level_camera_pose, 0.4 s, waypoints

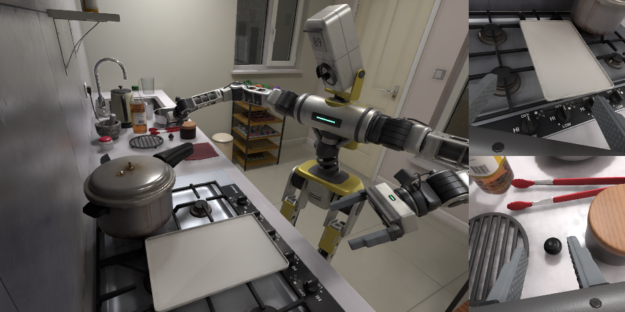R -312 476 1288, -44 68 59, 81 0 59, 46. L 264 365 423, -87 50 2, 2 0 100, 110. Base. Camera 582, 2 45 89, 100 -6 0
R422619572456568559581500559046 L566591356413550502502500600110 B500500500

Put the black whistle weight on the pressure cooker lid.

R417638578457568559581500559046
